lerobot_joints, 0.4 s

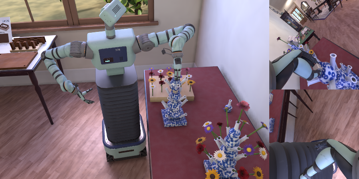R joints -41 63 -11 134 -104 49 -141, 124 -202 772, -33 92 -22, 54 -1 -84, 81, tips 13 -10 103, 18 89 104, 3 90 105. L joints -14 101 38 127 108 -77 60, 417 355 1050, 0 0 -100, -100 8 0, 14, tips 13 -25 104, 20 -52 105, 4 -52 106. Torso joints 212. Base. Camera 1449 -1 1781, -79 8 -60, 14 99 -6
{"right_j1.pos": -40.6, "right_j2.pos": 63.3, "right_j3.pos": -11.3, "right_j4.pos": 133.7, "right_j5.pos": -104.4, "right_j6.pos": 49.1, "right_j7.pos": -140.8, "right_grip.pos": 100, "right_thumb_x.pos": 12.6, "right_thumb_y.pos": -10.4, "right_thumb_z.pos": 103.3, "right_index_x.pos": 17.8, "right_index_y.pos": 89.0, "right_index_z.pos": 104.3, "right_middle_x.pos": 3.4, "right_middle_y.pos": 89.6, "right_middle_z.pos": 105.3, "left_j1.pos": -13.8, "left_j2.pos": 101.2, "left_j3.pos": 38.4, "left_j4.pos": 126.6, "left_j5.pos": 107.9, "left_j6.pos": -76.9, "left_j7.pos": 60.2, "left_grip.pos": 18, "left_thumb_x.pos": 12.5, "left_thumb_y.pos": -25.3, "left_thumb_z.pos": 104.0, "left_index_x.pos": 20.0, "left_index_y.pos": -52.0, "left_index_z.pos": 105.0, "left_middle_x.pos": 4.3, "left_middle_y.pos": -51.9, "left_middle_z.pos": 105.8, "t1.pos": 212.2, "forward.pos": 0.0, "left.pos": 0.0, "turn_left.pos": 0.0}

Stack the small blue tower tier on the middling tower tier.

{"right_j1.pos": -40.7, "right_j2.pos": 63.3, "right_j3.pos": -11.2, "right_j4.pos": 133.8, "right_j5.pos": -104.3, "right_j6.pos": 49.1, "right_j7.pos": -140.8, "right_grip.pos": 100, "right_thumb_x.pos": 12.6, "right_thumb_y.pos": -10.3, "right_thumb_z.pos": 103.3, "right_index_x.pos": 17.8, "right_index_y.pos": 89.0, "right_index_z.pos": 104.3, "right_middle_x.pos": 3.4, "right_middle_y.pos": 89.6, "right_middle_z.pos": 105.3, "left_j1.pos": -16.8, "left_j2.pos": 100.7, "left_j3.pos": 39.7, "left_j4.pos": 126.9, "left_j5.pos": 106.1, "left_j6.pos": -74.8, "left_j7.pos": 59.2, "left_grip.pos": 0, "left_thumb_x.pos": 15.5, "left_thumb_y.pos": -50.5, "left_thumb_z.pos": 93.9, "left_index_x.pos": 18.2, "left_index_y.pos": -39.7, "left_index_z.pos": 100.2, "left_middle_x.pos": 4.2, "left_middle_y.pos": -38.5, "left_middle_z.pos": 99.7, "t1.pos": 211.7, "forward.pos": -0.3, "left.pos": 0.0, "turn_left.pos": 0.0}
